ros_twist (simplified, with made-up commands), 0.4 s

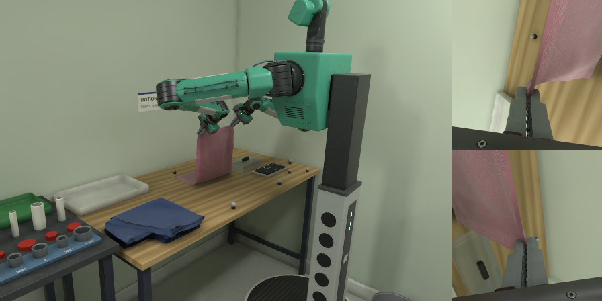R 573 -135 313, 70 -3 -71, 71 3 70, 3. L 579 130 301, 71 -9 -70, -71 -3 -71, 3. Base. Camera -605 1373 702, 61 -75 -27, -77 -64 3

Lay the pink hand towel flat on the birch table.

right_twist: {linear: {x: -0.124, y: 0.000, z: -0.119}, angular: {x: 0.03, y: 0.00, z: -0.03}}
right_gripper: {position: 0.000}
left_twist: {linear: {x: -0.116, y: -0.001, z: -0.113}, angular: {x: 0.03, y: 0.00, z: -0.03}}
left_gripper: {position: 0.003}
cmd_vel: {linear: {x: 0.000, y: 0.000}, angular: {z: 0.000}}
